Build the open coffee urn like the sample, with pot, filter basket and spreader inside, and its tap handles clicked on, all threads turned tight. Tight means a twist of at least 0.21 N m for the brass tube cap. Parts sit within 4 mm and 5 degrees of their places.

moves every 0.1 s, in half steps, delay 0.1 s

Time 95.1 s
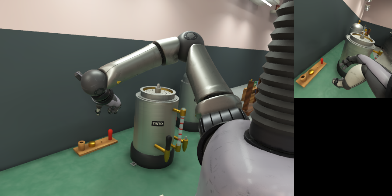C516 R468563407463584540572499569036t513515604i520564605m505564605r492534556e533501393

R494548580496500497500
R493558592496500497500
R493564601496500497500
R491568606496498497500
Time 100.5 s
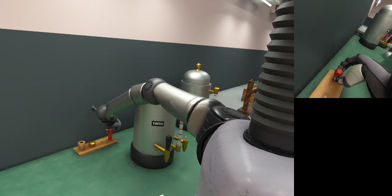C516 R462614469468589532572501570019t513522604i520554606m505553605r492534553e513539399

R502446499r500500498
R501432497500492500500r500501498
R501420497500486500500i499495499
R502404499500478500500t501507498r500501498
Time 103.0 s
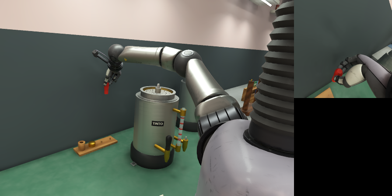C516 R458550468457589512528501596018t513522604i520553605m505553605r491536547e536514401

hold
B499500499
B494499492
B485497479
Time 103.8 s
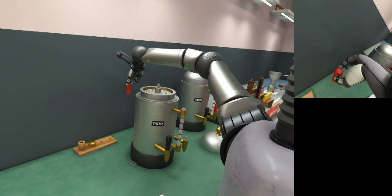C516 R490551477458589517539501592018t513522604i520553605m505553605r491536547e556514402

B447491426
Rt502509498m500496498 B446491424
B448492426
B452492432
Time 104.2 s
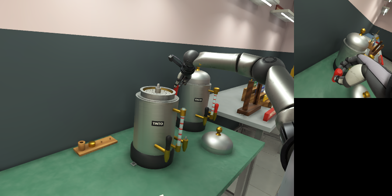C516 R553551485463589526558501582018t513522604i520553605m506553605r491536547e600514398

B458493440
B466494452
B476495466
B487497481
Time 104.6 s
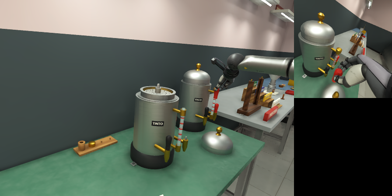C516 R601550481467589532570501571018t513522604i520553605m506552605r491536547e636514386

hold
hold
hold
hold
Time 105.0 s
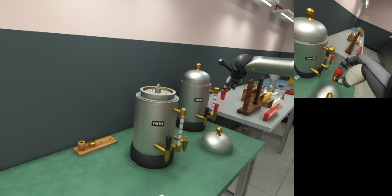C516 R605551480468589532571500570018t513522604i520553605m506552605r491536547e642514384

hold
hold
hold
hold
R490502487500498500500
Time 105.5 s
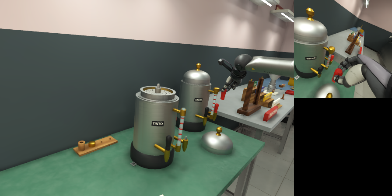C516 R606551480468589532572500570018t513522604i520553605m506552605r491536547e642514384

R479506479500494500500
R467512467500490500500
R459518460500488500500i499495499m499497499
R450524451500486500500
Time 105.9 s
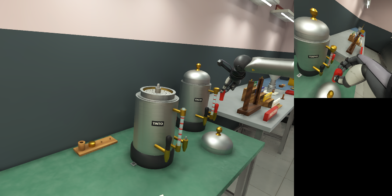C516 R603552478467589531570500572018t513522604i520553605m506552605r491536547e643514383

R441532442500484500500
R427538431500480500500
R418544421500476500500
R411548416500474500500
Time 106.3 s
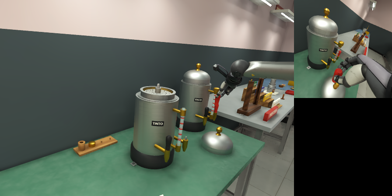C516 R594557469465589528563500578018t513522604i520553606m505553605r491536547e646514382

R410548414500474500500
R409548415500474500500
R408548413500472500500
R408550413500472500500t500509498m500498500
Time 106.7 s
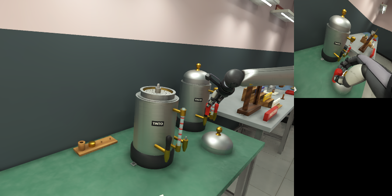C516 R578565455461589523551500586018t513522604i520553606m505553605r491536547e646514382

R410548414498472501500
R416546420498476501500
R424540428498478501500
R435532438500482500500
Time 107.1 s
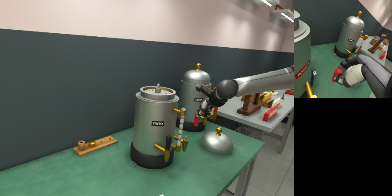C516 R563574441458589517537500593018t513523604i520554606m505553605r491536547e640512383

R447524450500484500500
R467514467
hold
R495500494
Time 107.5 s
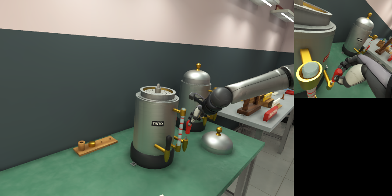C516 R554579432457589513528500596018t513523604i520554606m505553605r491536547e633511384

hold
hold
Rm500496498
hold
hold
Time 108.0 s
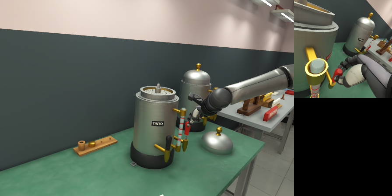C516 R553579431457589512527500596018t513523604i520554606m505553605r491536547e633511384

R499504498501500497500
R497510499499500494500
R497516499
R497518499
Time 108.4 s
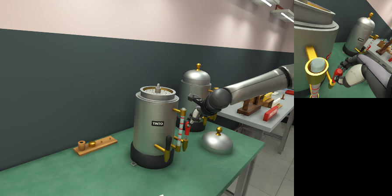C516 R553580431458590512527500596018t513522604i520553606m505553605r491536547e632511384

R499518498
R500516500
R499510498
R499506498
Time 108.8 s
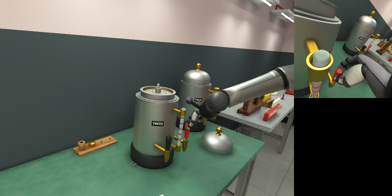C516 R553583431459590512527500596018t513522604i520553606m505553605r491536547e630511385

hold
hold
hold
R499504498t501512497i499493498
R499510498t502523492i498487495m500491496r500500501
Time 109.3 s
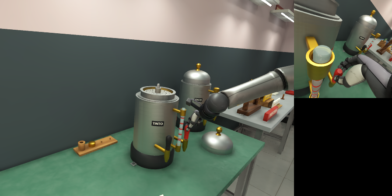C516 R553584431459590512527500596018t513522604i520553606m505553605r491536547e630512385

R499518498t504533485i497481493m500485493
R501524497t504534484i497481492
R501528497t505534484i496481492m499483492r500500499
R501534497e494518510
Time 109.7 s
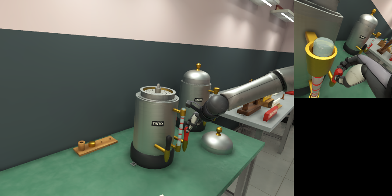C516 R553586431459590512527499596016t512524604i522552605m506553605r491536548e629512386

R500534500i494481492e494518510
R500530500
R500518500
R498506501
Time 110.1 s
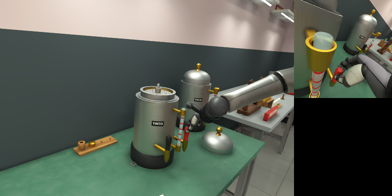C516 R553586431458590513527498596016t514525604i520554606m505553605r491536547e629513387

R498504501
hold
hold
hold
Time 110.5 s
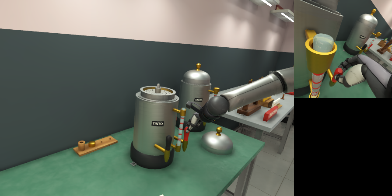C516 R553586431459590512527499596016t513525604i519554606m504553605r491536547e629513386

R500500500
R498494501
R498492501499500498500
hold
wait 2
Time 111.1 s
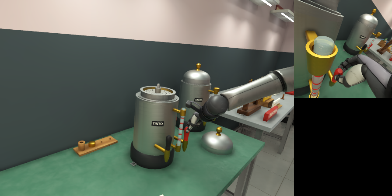C516 R553586431460591512527500596016t513524604i519553606m504552605r491536547e629513386

R499496498t503527489i499485495m500487494
R499498498t501510497i500495498m500496498
Rt500499500i500501500m500501500
R499494498t500498500i499502500m500502500
R499474498t500497500i499503500m500504500
R500452491499500498500t500497500i499504500m500505500
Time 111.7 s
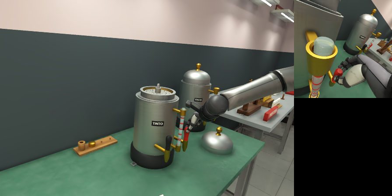C516 R553586431459591512527500596021t512521604i519555606m504554606r491536547e629513386

R498442463499500494500t500489500i500511500m500512500r500499504
R495444429497500488500t500491500m501511500r500498505
R490454396496500482500r500498507
R491466378494500478500t500498500
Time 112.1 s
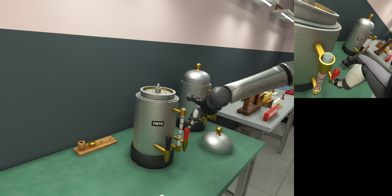C516 R552577425463592511527500596040t512513604i519565606m504565606r492534551e631508384

R492478375494500478500r500500503
R493486384495500480500r500500502
R495490401494500483500
R494494418496500486500i501500500r500500501
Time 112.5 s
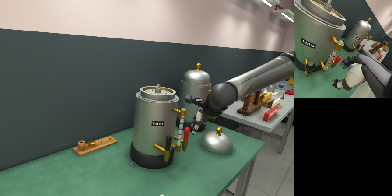C516 R551573405474596508527499596043t512512604i519567606m505567606r492534555e626500379

R497496448496500491500
R498498472
hold
hold
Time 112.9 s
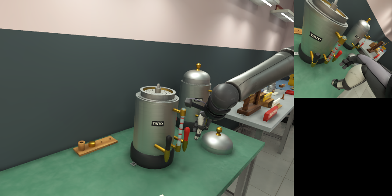C516 R551573396479598506527500596043t512512604i520567606m505567606r492534555e622497376

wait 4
R498498501
hold
hold
hold
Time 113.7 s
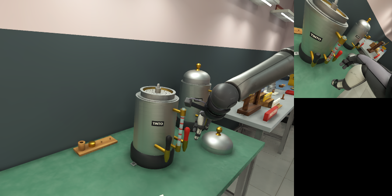C516 R551573396479598506527500596043t512512604i520567606m505567606r492534555e621497376

B501500501
B505500507
B513500520
B523500535
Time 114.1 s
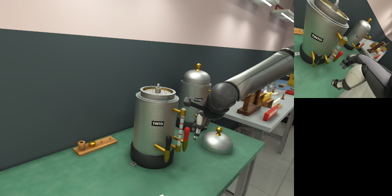C516 R549572396479598506526500597043t512512604i520567606m505567606r492534556e620497377

B532501549
R492504502 B539501560
B544502569
B548502574
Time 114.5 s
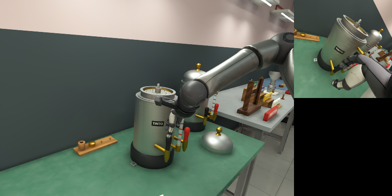C516 R522573395478598502511500599043t512512604i520567606m505567606r492534556e599497386

B549503576
B548502575
B545502570
B540502563
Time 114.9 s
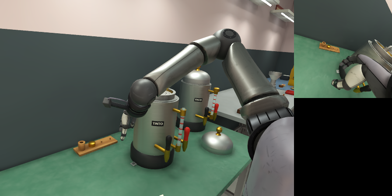C516 R483573387479598498489500599043t512512604i520567606m505567606r492534556e560497394

B534501553
B525501540
B516500525
B507500511
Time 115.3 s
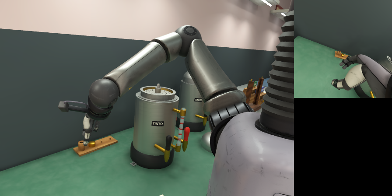C516 R459573376479598495475500597043t512512604i520567606m505567606r492534556e532497394

hold
hold
hold
hold
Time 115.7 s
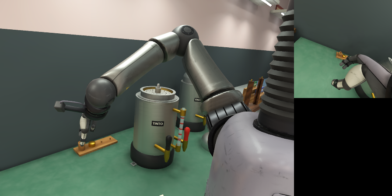C516 R458573376479598494475500597043t512512604i520567606m505567606r492534556e529497394

R495508518501500497500
R491516542
R488528568502500495500
R484540583501500493500
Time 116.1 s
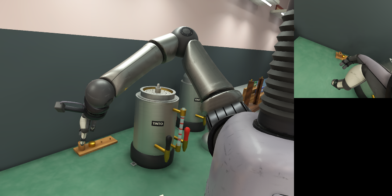C516 R457574380480598495474500597043t512512604i520567606m505567606r492534556e529498395

R480548598503500492500
R477554606503500492500
R476556613505500491500
R477558615505500491500
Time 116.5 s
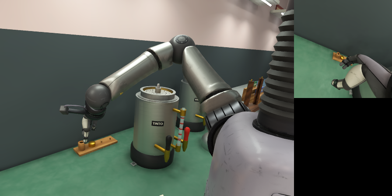C516 R454583396485599496474500597043t512512604i520567606m505567606r492534556e529503400

R477558615505500491500
R477558615502502490500
R477558615502502490500
R475558616503500492500
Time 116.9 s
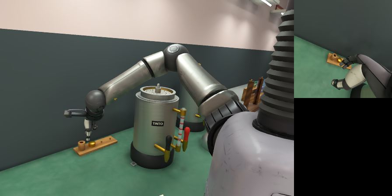C516 R450593416491600497475501597043t512512604i520567606m505567606r492534556e526510403

R477558615505500491500
R477556615505500491500
R478552608503500492500
R479546596504500494500
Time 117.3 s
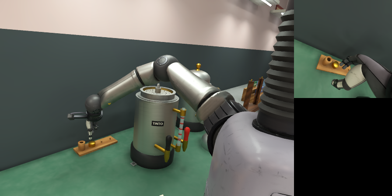C516 R446603436497600499475501597043t512512604i520567606m505567606r492534556e520520405

R483536581503500496500
R486526564503500496500
R492514539
R496506520
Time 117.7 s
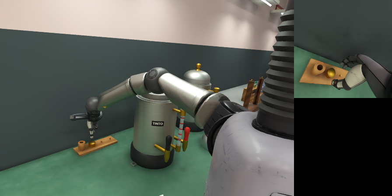C516 R444610450500600499475500597043t512512604i520567606m505567606r492534556e514530404

hold
hold
hold
R501498497
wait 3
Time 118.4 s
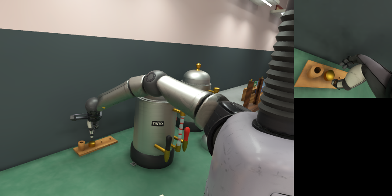C516 R443610452500600500475500597043t512512604i520567606m505567606r492534556e513533403

hold
R504498498
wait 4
R501512497
R502528499
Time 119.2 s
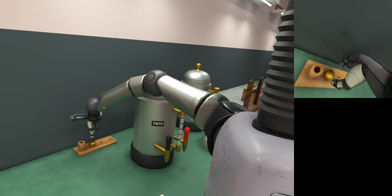C516 R443610452500600500475500597043t512512604i520567606m505567606r492534556e513533404

R502542499
R500548500
R501546497
R501540497
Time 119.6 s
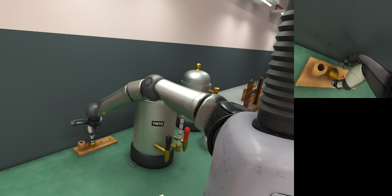C516 R443618452500600500475500597043t512512604i520567606m505567606r492534556e511536403

R501532497
R501524497
R501514497
hold
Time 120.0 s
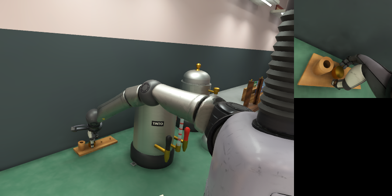C516 R443623452500600500475500597043t512512604i520567606m505567606r492534556e510541402

hold
hold
R502498499
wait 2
Rt500505500i500494500m500495500
hold
Rt500505500i500494500m500495500
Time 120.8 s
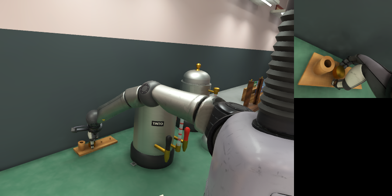C516 R443624452500600500475500597041t512512604i520566606m505566606r492534556e509542402

Rt500504500i500493500m500494500
Rt500504500i500493500m500494500
Rt500504500i500495500m500494500
Rt500499500i499499499m500494500
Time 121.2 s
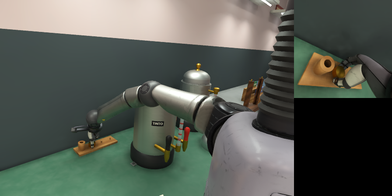C516 R443624452500600500475500597029t512517605i521558606m505559606r492534556e509542402

Rt500502500i499495499m500499500
Rt501508499i499493499m500498499r500500499
Rt501510498r500500497
R501490497m500498498
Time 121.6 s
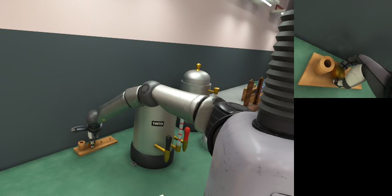C516 R443624452500600500475500597028t512516605i520556606m505556606r492534555e509542402

R501476497i499495498
R501458497i499494498r500500498
R502442495r500500498
R504426489
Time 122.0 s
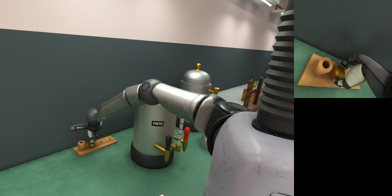C516 R443621452500600500475500597027t512517604i520557606m505556605r492534552e510539402

R505412482t501509499m500497500r500500498
R507398472t501510498i499493498r500500498
R511384462t501511498i499492498m500496499r500501498
R514376451r500501498
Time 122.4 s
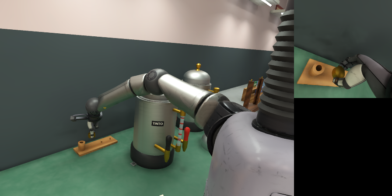C516 R444608450500600500475500597027t512517604i520557606m505556605r492534550e514530404

R517374443
R518378431r500501499
R521382423
R523390414
